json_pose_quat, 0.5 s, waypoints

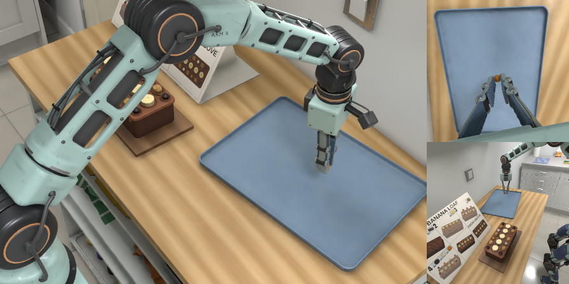R 641 -53 97, 3 -3 -100, -92 -39 -1, 15. Base. Camera -61 -625 1066, 41 56 -72, 81 -59 0
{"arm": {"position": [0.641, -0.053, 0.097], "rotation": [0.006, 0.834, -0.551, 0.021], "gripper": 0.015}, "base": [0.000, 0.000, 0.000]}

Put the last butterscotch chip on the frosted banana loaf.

{"arm": {"position": [0.547, 0.121, 0.128], "rotation": [0.008, 0.826, -0.564, 0.016], "gripper": 0.012}}
